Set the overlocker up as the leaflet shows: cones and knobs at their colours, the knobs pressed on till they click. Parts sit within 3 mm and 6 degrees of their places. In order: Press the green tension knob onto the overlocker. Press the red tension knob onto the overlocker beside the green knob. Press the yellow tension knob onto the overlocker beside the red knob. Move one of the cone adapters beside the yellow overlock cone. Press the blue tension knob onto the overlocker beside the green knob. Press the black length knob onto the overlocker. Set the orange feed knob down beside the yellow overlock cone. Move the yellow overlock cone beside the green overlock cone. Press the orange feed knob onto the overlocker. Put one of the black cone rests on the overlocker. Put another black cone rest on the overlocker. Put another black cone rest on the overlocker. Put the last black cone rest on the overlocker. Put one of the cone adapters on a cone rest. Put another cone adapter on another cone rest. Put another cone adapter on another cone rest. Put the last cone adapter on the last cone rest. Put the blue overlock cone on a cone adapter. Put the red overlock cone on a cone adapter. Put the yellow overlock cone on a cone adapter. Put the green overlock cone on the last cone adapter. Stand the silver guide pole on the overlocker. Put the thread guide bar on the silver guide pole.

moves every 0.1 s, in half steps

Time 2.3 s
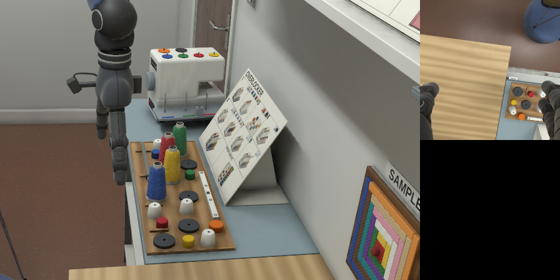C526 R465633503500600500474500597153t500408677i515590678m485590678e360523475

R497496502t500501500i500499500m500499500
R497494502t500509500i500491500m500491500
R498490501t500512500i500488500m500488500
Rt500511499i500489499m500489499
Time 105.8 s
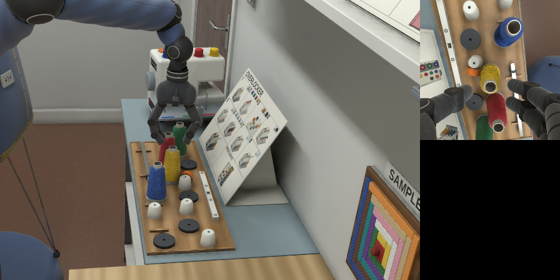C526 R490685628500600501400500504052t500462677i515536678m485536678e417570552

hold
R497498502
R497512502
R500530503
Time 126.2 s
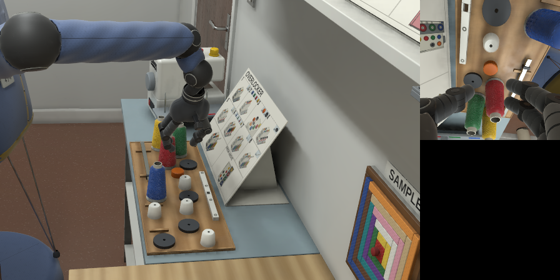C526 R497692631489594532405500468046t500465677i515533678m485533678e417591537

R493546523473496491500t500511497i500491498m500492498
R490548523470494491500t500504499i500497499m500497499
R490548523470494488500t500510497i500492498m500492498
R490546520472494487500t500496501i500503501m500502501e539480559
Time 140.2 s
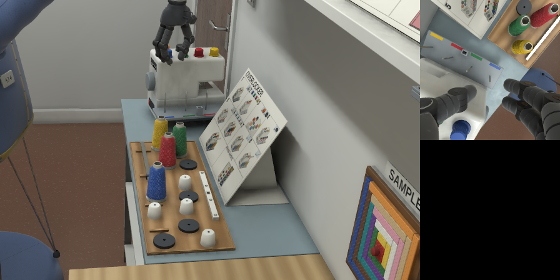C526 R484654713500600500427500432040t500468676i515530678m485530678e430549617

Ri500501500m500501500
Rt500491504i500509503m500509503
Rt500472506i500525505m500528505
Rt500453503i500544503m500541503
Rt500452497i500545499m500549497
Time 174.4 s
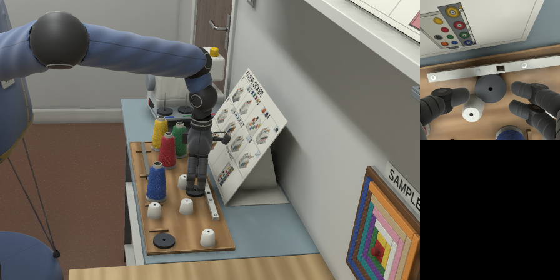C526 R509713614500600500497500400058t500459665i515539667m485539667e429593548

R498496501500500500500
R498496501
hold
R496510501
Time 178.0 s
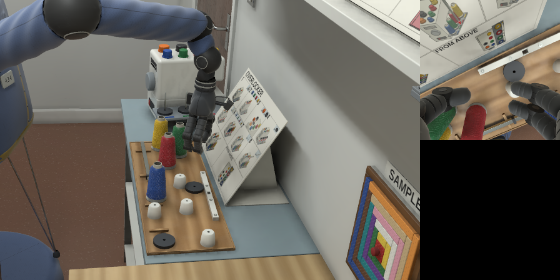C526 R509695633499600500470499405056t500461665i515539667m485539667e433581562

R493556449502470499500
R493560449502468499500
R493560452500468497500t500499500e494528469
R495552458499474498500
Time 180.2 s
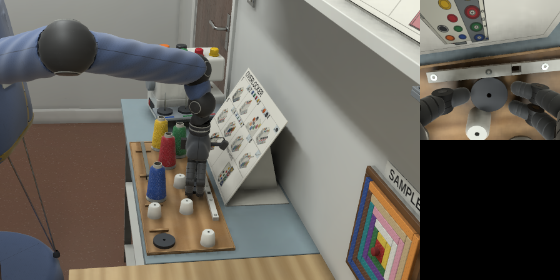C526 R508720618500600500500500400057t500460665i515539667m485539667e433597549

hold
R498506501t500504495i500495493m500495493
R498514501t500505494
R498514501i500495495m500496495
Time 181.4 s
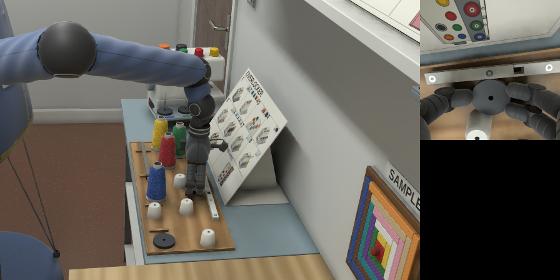C526 R508721618500600501500501400044t500465661i515532660m485532660e433598549

R498486501499500498500t500506496
R497480502t500504498i500496499
R497478502i500497499
R500476503
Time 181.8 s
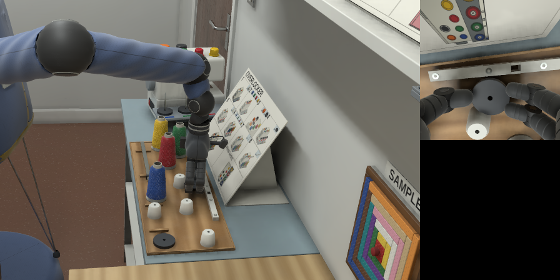C526 R508718618500600500500500400044t500465659i515531660m485532660e432597548

R498474501m500496499
R498472501
R498470501
R498468501
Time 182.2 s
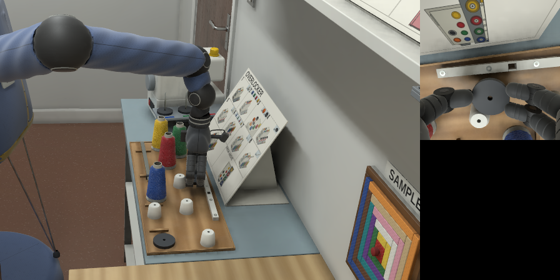C526 R508713618500600500500500400044t500465659i515531660m485532660e431594548

R498470501
R500480503
hold
hold
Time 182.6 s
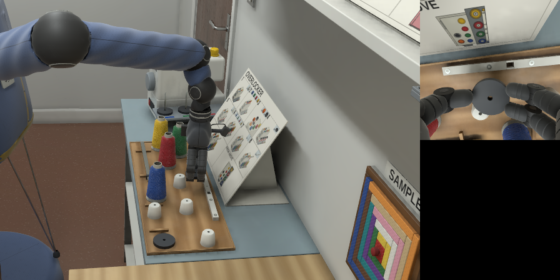C526 R508709618500600500500500400044t500465659i515531660m485532660e430592549

hold
R497480505500504500500e499490506
R497462512500508500500
R500448536498516501500
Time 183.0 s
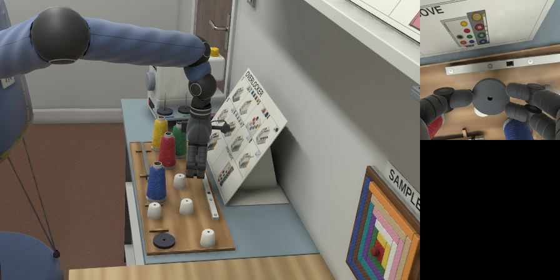C526 R508706619500600500497500400044t500465659i515531660m485532660e429590550

R503446559498522501500
R504448583498526501500
R504456596500530503500e531476562
R505464603501534502500e529460579
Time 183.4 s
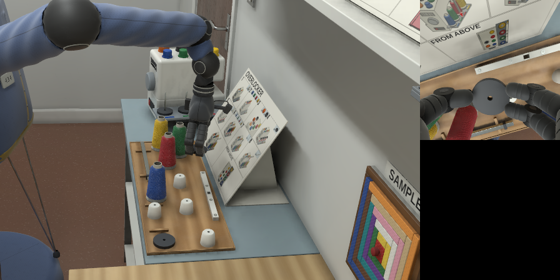C526 R509696635499600500478500403044t500465659i515531660m485532660e434584560

R504470606500536500500e530466581
R504474606500536500500e536488571
R503480604501536502500e539502566
R504484602501536502500e536500568
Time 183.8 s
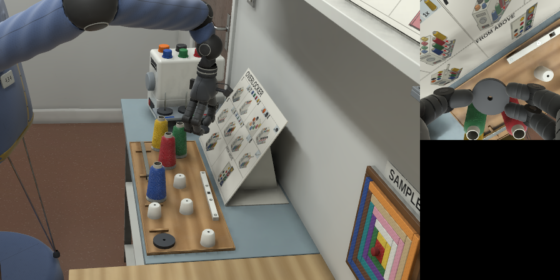C526 R510690657498600500452499412044t500465659i515531660m485532660e441579577

R505482603501536502500e525482580
R505482603501536502500e523484581
R505480603503536500500e527498573
R504484602503536500500
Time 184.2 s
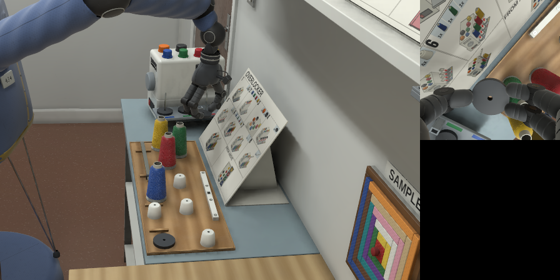C526 R512687676497600501433499426044t500465659i515531660m485532660e447576595

R505484603502536499500e527510573
R504484606500536500500e515490587
R503484607501536502500e512490590
R503484607503534500500e519506582
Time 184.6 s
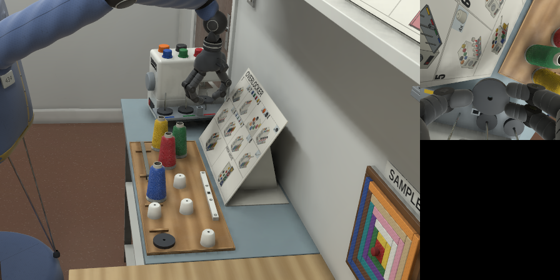C526 R514684702497600503413499450044t500465659i515531660m485532660e451574613

R504488606503534500500e523520578
R505494603502532499500
R502502600502528499500
R502510577502522499500
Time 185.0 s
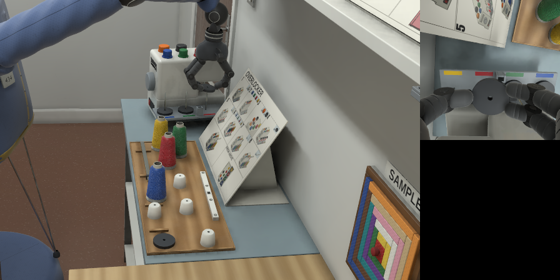C526 R515683724498600504404499472044t500465659i515531660m485532660e455578631

R501516550502514499500
R500512523
R497504510500502500500
R497498502
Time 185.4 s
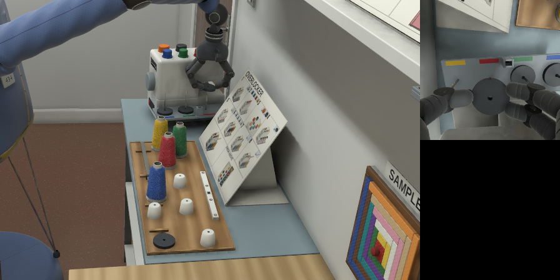C526 R515686730498600505402499479044t500465659i515531660m485532660e457581636

hold
R498498501502500499500
R497502502
R497506502
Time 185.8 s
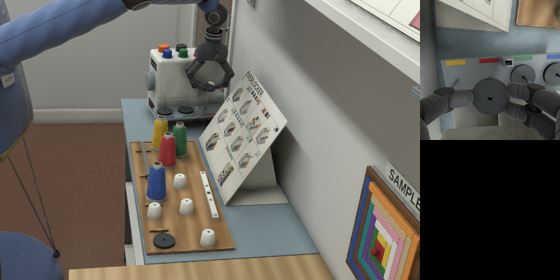C526 R515686730498600505402499479044t500465659i515531660m485532660e457582635

R497508502
R497510502
R497508502
R498508501
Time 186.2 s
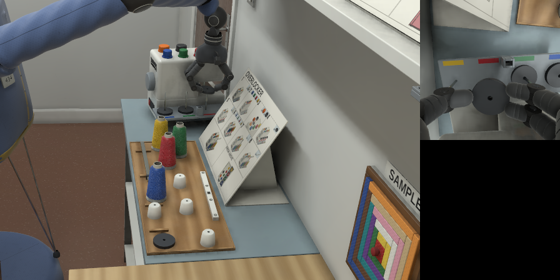C526 R515688731498600505402499479044t500465659i515531660m485532660e458583635

hold
hold
Rt500505497
hold
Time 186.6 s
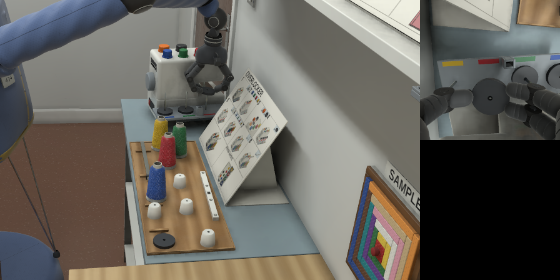C526 R515689731498600505402499479044t500465659i515531660m485532660e458584635

R497500502
R497508502504500502500
R498520501510500503500
R500528500511500504500
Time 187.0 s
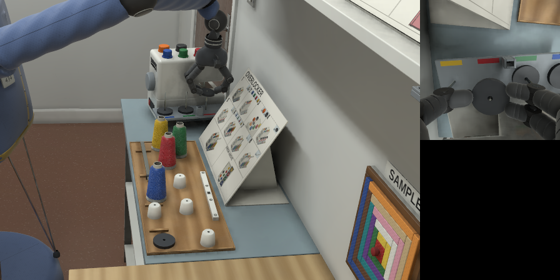C526 R515691731497600508402499479044t500465659i515531660m485532660e459586632

R500530500511500504500
R500530503
R498534501
R497534502e508520501
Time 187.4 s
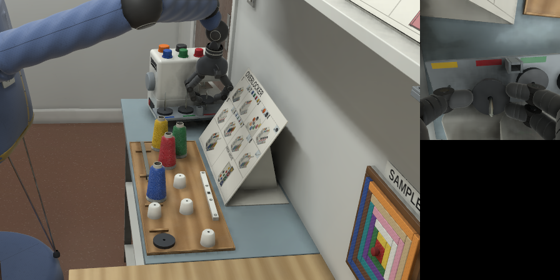C526 R515699731495599513402498479044t500465659i515531660m485532660e462592628

R498532501
R498526501
R498518501
R498508501
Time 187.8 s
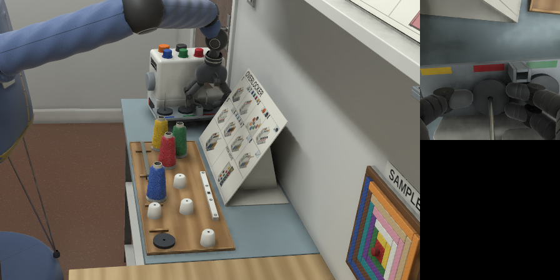C526 R515704731495599513402498479044t500465659i515531660m485532660e463595628

hold
hold
Rt500504498i500498499m500497499
R497496502t500501500i500499500m500499500
R497492502t500499501i500501500m500501500
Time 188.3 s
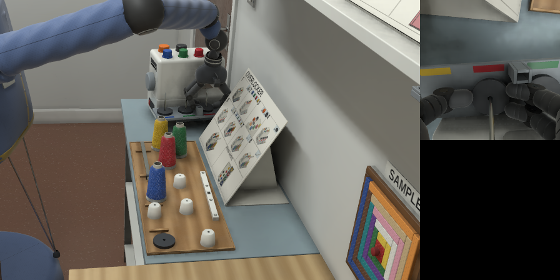C526 R515705731495599513402498479044t500465659i515531660m485532660e463595627

R498490501t500498504i500502500m500502500
R498488501t500498505i500504501m500504502
R498486501t500496507i500505503m500505504
R497482502t500498502m500504504
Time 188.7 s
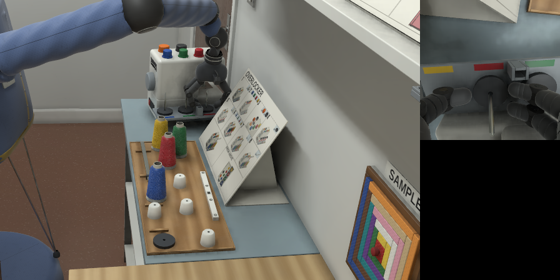C526 R515703731495599513402498479052t500461665i515535662m485537663e463594627

R497476502t500499501i500505506m500503505
R498466501t500499500m500502503
R498458501i500502503
R498452501
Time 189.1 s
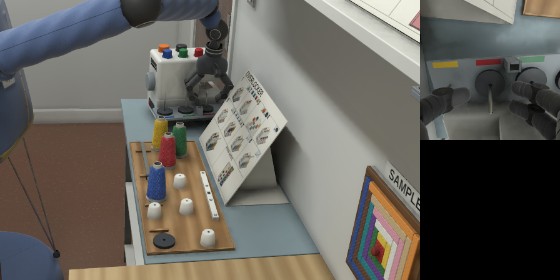C526 R515695731496599513402498479057t500460666i515539667m485539667e461591627

R498446501
R498430497500510500500
R496414488499520498500e479458493
R493410465497526500500e466440479
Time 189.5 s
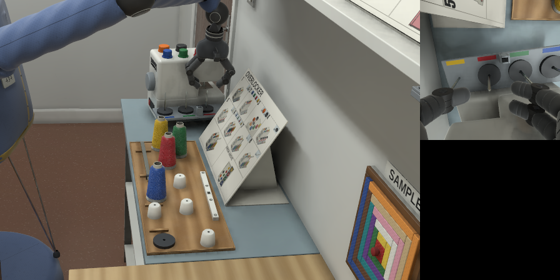C526 R515682729497599514401499486057t500460666i515539667m485539667e457583626

R490420442497532500500e459436461
R486444417498534501500e467460432
R486468401498536501500e478484413
R487494396496536501500e481498411
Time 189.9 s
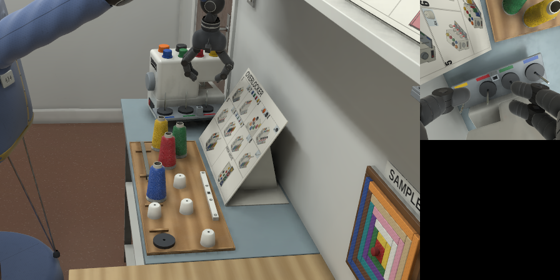C526 R512670709501599513401499515057t500460666i515539667m485539667e449573611

R485508397496536501500e471486421
R483516401496538501500e471490424
R483518404497538502500e478506420
R485524407497536502500e484520421
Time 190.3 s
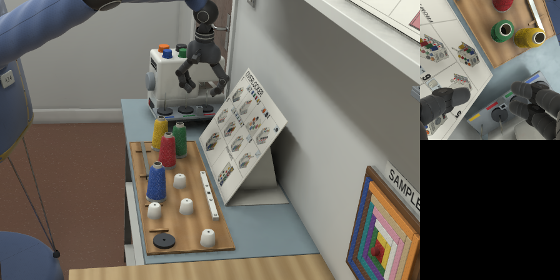C526 R509673690503599511408499539057t500460666i515539667m485539667e443572592

R487526409497536502500e483524424
R485524410496538501500e483524427
R485522410496538501500e482522428
R486522411497538502500e480522432
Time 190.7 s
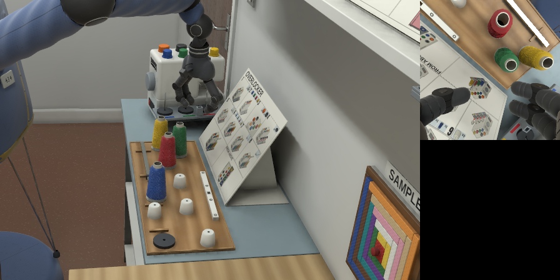C526 R506680668505600508424499565057t500460666i515539667m485539667e439576576

R486524411497538502500e476520437
R486524411497538502500e465498449
R488522413497536502500e462494451
R486520414497536502500e468510446
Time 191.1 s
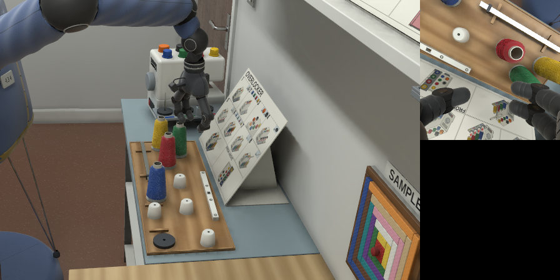C526 R504685648505600505446499584057t500460666i515539667m485539667e431577563

R488522413498538501500e473526440
R488522413498538501500e473528440
R485522413497536502500e474528444
R485522413497536502500e471528447
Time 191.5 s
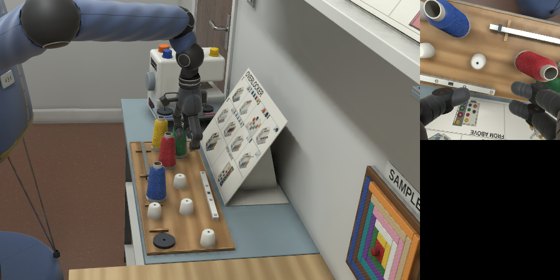C526 R501690631505600504468498595057t500460666i515539667m485539667e425582550

R486522411497538502500e469530448
R488522410497538502500e469532448
R487524409497538502500e466530448
R487524409498538501500e465532449
